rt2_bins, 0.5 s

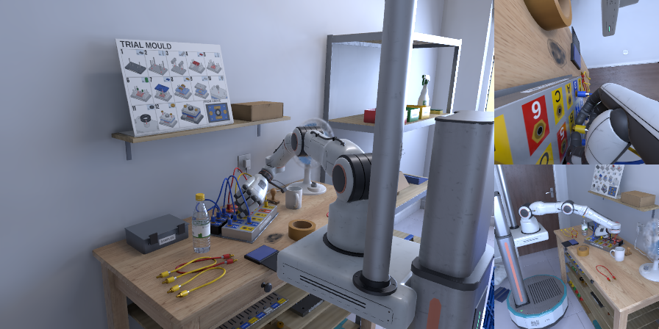R 682 -193 46, 48 52 -70, -68 73 8, 5, tips 24 48 154, 25 86 157, 9 63 100, -14 59 88, -31 56 80. Base. Camera -326 842 641, 66 -71 -25, -74 -68 0

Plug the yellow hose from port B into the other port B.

0 130 128 139 122 122 128 230 129 127 129 128 129 128 128 127 131 128 128 137 128 128 131 128 128 128
